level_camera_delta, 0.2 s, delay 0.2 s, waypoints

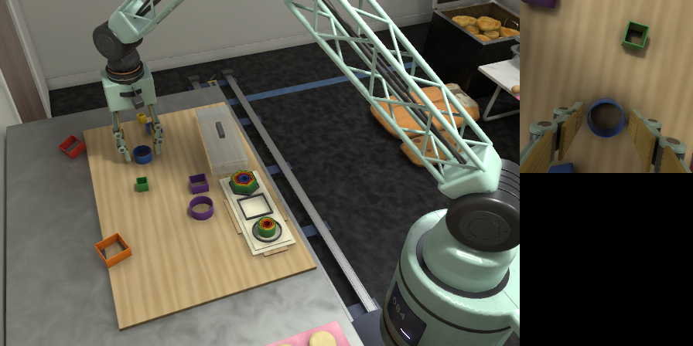R -322 874 1031, 0 100 0, -93 0 -36, 68. Base. Camera 925, 1 68 73, 100 -1 0

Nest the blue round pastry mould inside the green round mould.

R500500500501500500476 B500500500
